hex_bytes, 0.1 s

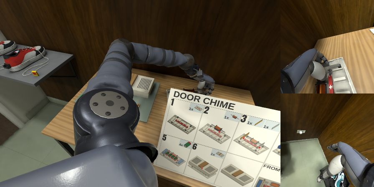R 623 209 -84, 0 100 0, 93 0 36, 96, tips 15 -12 123, 21 106 124, 4 106 125, -13 107 122, -28 104 102. L 345 514 502, 13 96 -25, -98 10 -15, 8, tips 15 -30 124, 15 -62 124, 6 -44 68, -10 -41 60, -22 -40 54. Head 69 45. Camera 1331, 0 71 71, 100 0 0

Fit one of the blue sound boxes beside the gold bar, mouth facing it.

7FF8008008008008000008008008008008008008008008008008008008008008008177F97AD800800800EA97FC7D98067FA80D806800800800800800800800800800800800
